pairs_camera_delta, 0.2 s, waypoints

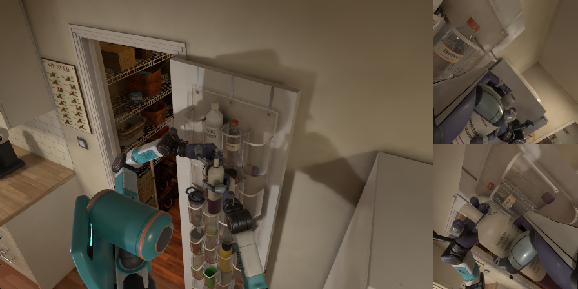R -24 126 1105, -82 -35 45, 57 -45 69, 45, tips 15 16 121, 21 85 123, 4 66 123, -13 72 120, -28 96 102. L -5 56 1041, 49 49 -72, -87 26 -42, 31, tips 15 -22 122, 24 -68 123, 6 -69 123, -8 -32 78, -19 -33 70. Camera 2395, 2 -83 -55

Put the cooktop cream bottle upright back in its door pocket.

R: position x=+2 y=+0 z=+0 rotation rx=+0.0 ry=+0.1 rz=+0.1 grip=-15 thumb thumb_x=+1 thumb_y=+28 thumb_z=-6 index index_x=+0 index_y=-17 index_z=+0 middle middle_x=+1 middle_y=-12 middle_z=-5 ring ring_x=+0 ring_y=-3 ring_z=+0 little little_x=+0 little_y=-2 little_z=+1 | L: position x=+2 y=+1 z=+0 rotation rx=+0.0 ry=+0.0 rz=+0.1 grip=-10 thumb thumb_x=+0 thumb_y=-5 thumb_z=+0 index index_x=+0 index_y=+7 index_z=-1 middle middle_x=+0 middle_y=+5 middle_z=+0 ring ring_x=+0 ring_y=+0 ring_z=+0 little little_x=+0 little_y=+0 little_z=+0
